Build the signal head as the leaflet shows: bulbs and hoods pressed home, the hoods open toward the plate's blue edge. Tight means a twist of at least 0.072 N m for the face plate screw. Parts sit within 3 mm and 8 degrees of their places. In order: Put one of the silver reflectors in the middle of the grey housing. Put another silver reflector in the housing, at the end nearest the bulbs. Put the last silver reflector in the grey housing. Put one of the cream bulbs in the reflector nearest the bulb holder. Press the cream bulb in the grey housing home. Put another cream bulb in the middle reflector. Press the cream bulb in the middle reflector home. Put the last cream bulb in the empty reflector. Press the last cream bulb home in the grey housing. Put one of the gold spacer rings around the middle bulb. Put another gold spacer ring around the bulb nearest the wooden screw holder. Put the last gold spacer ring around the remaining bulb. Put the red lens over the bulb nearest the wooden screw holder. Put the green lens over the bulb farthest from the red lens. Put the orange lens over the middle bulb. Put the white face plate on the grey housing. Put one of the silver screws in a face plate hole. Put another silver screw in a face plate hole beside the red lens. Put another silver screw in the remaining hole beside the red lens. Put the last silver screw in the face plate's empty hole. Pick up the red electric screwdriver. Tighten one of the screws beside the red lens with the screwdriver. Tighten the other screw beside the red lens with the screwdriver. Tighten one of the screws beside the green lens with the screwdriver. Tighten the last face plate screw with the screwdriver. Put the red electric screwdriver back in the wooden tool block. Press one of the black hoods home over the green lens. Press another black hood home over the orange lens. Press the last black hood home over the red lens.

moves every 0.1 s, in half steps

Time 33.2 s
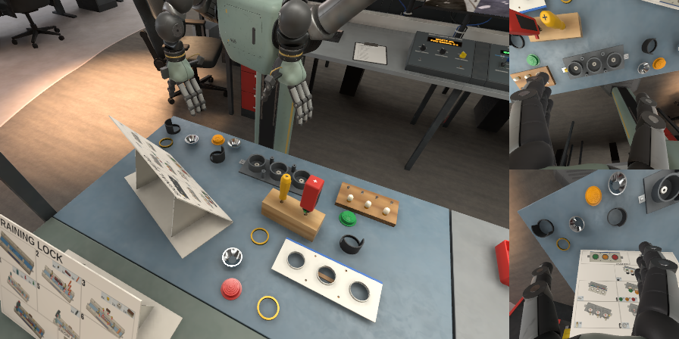C547 R441624446500600500573500432126t500425645i523574647m500574647r477574647e415536515 L525608414500600500426500567126t500576645i523426647m500426647r477426647e590525451

R499498503 L499498503
R499494503 L499494503
R499484503e501488497 L500484504e498486497
R500472504e501472497 L500470504e498472497
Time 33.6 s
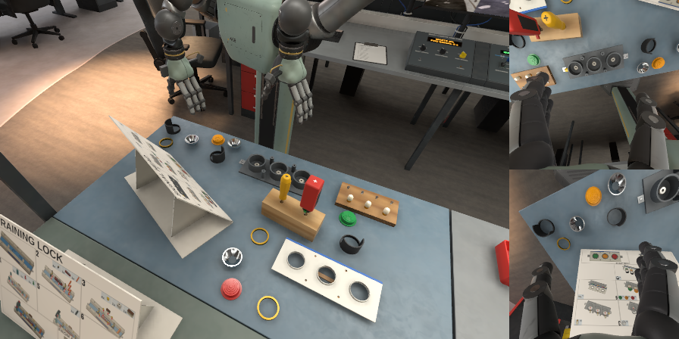C547 R441622446500600500573500432126t500425645i523574647m500574647r477574647e415535515 L525605414500600501426500567126t500576645i523426647m500426647r477426647e590524451

R500460504e502462499 L500460504e496460498
R500450504e504458500 L500450504e496456500
R499446503e504456500 L499446503e495454503
R499454503e503460498 L499454503e496458500
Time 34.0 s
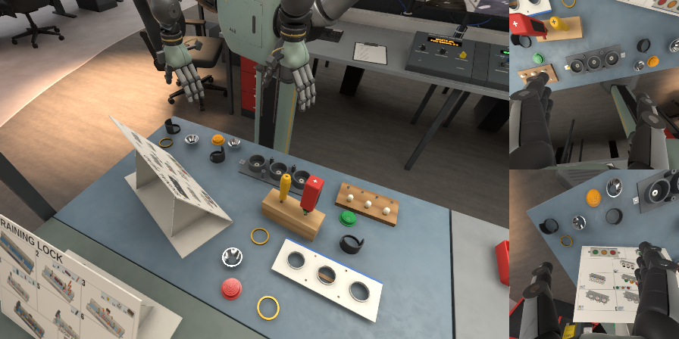C547 R441613446500600500573500432126t500425645i523574647m500574647r477574647e415525516 L525596414500600500426500567126t500576645i523426647m500426647r477426647e590514452

R499462503e501464497 L499462503e497462495
R499464503e501464497 L499462503e497462495
R500460504e501462497 L499460503e498460497
R500460504e501462497 L500460504e498460497
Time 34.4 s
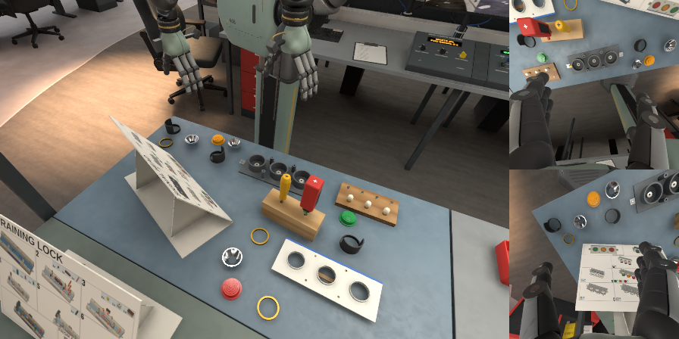C547 R441603446500600500573500432126t500425645i523574647m500574647r477574647e415517516 L525586414500600501426500567126t500576645i523426647m500426647r477426647e590506452

R500458504e501460497 L500456504e497458499
R500458504e502462496 L500456504e497458499
R499458503e501462497 L500460504e498460497
R499458503e502460496 L500460504e498460497
